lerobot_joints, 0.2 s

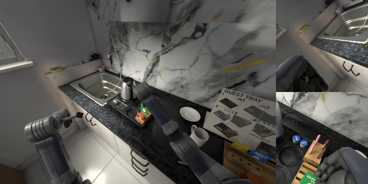R joints -7 55 -33 81 -4 -109 74, 579 -31 1016, 9 17 -98, 78 -62 -3, 1, tips 16 38 124, 24 54 125, 6 53 125, -10 42 56, -22 42 51. L joints 17 19 13 124 -5 -91 -2, 443 396 1006, 21 13 -97, -83 -50 -25, 0, tips 21 -44 80, 17 -48 125, 6 -44 74, -10 -40 66, -22 -39 60. Torso joints 598. Base. Camera 121 4 1473, 80 2 -61, 3 -100 0
{"right_j1.pos": -7.2, "right_j2.pos": 54.6, "right_j3.pos": -33.1, "right_j4.pos": 81.4, "right_j5.pos": -3.8, "right_j6.pos": -109.2, "right_j7.pos": 73.7, "right_grip.pos": 1, "right_thumb_x.pos": 15.8, "right_thumb_y.pos": 37.9, "right_thumb_z.pos": 123.9, "right_index_x.pos": 24.0, "right_index_y.pos": 53.8, "right_index_z.pos": 125.0, "right_middle_x.pos": 5.8, "right_middle_y.pos": 53.4, "right_middle_z.pos": 124.9, "right_ring_x.pos": -10.1, "right_ring_y.pos": 42.5, "right_ring_z.pos": 56.1, "right_little_x.pos": -22.0, "right_little_y.pos": 41.9, "right_little_z.pos": 50.8, "left_j1.pos": 16.7, "left_j2.pos": 19.2, "left_j3.pos": 12.7, "left_j4.pos": 124.2, "left_j5.pos": -4.6, "left_j6.pos": -91.3, "left_j7.pos": -1.6, "left_grip.pos": 0, "left_thumb_x.pos": 20.6, "left_thumb_y.pos": -44.4, "left_thumb_z.pos": 80.0, "left_index_x.pos": 17.2, "left_index_y.pos": -47.9, "left_index_z.pos": 124.5, "left_middle_x.pos": 5.8, "left_middle_y.pos": -43.6, "left_middle_z.pos": 74.3, "left_ring_x.pos": -10.3, "left_ring_y.pos": -40.5, "left_ring_z.pos": 66.4, "left_little_x.pos": -22.2, "left_little_y.pos": -38.7, "left_little_z.pos": 59.7, "t1.pos": 598.1, "forward.pos": 0.0, "left.pos": 0.0, "turn_left.pos": 0.0}

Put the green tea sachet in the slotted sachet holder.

{"right_j1.pos": -7.5, "right_j2.pos": 52.3, "right_j3.pos": -34.6, "right_j4.pos": 78.6, "right_j5.pos": -3.0, "right_j6.pos": -104.6, "right_j7.pos": 76.3, "right_grip.pos": 0, "right_thumb_x.pos": 17.4, "right_thumb_y.pos": 47.2, "right_thumb_z.pos": 120.8, "right_index_x.pos": 22.8, "right_index_y.pos": 48.8, "right_index_z.pos": 123.1, "right_middle_x.pos": 5.5, "right_middle_y.pos": 47.9, "right_middle_z.pos": 122.2, "right_ring_x.pos": -10.6, "right_ring_y.pos": 42.0, "right_ring_z.pos": 56.7, "right_little_x.pos": -21.6, "right_little_y.pos": 41.9, "right_little_z.pos": 50.7, "left_j1.pos": 16.6, "left_j2.pos": 19.1, "left_j3.pos": 12.7, "left_j4.pos": 124.2, "left_j5.pos": -4.5, "left_j6.pos": -91.3, "left_j7.pos": -1.6, "left_grip.pos": 0, "left_thumb_x.pos": 21.1, "left_thumb_y.pos": -44.2, "left_thumb_z.pos": 80.3, "left_index_x.pos": 17.5, "left_index_y.pos": -48.2, "left_index_z.pos": 124.6, "left_middle_x.pos": 5.8, "left_middle_y.pos": -43.6, "left_middle_z.pos": 74.3, "left_ring_x.pos": -10.3, "left_ring_y.pos": -40.4, "left_ring_z.pos": 66.7, "left_little_x.pos": -22.1, "left_little_y.pos": -38.6, "left_little_z.pos": 59.6, "t1.pos": 598.5, "forward.pos": 0.1, "left.pos": 0.1, "turn_left.pos": 0.0}
